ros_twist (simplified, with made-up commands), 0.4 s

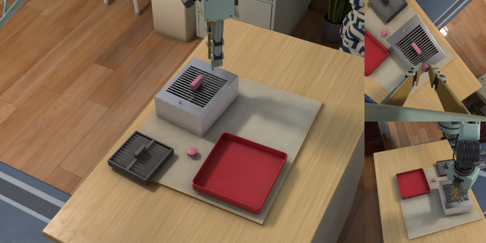R 965 -318 955, 0 0 -100, 76 65 0, 26. Camera -131 -905 2001, 58 37 -73, 50 -86 -5

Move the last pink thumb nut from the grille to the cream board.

twist: {linear: {x: -0.082, y: -0.123, z: 0.017}, angular: {x: 0.00, y: 0.00, z: -1.37}}
gripper: {position: 0.020}
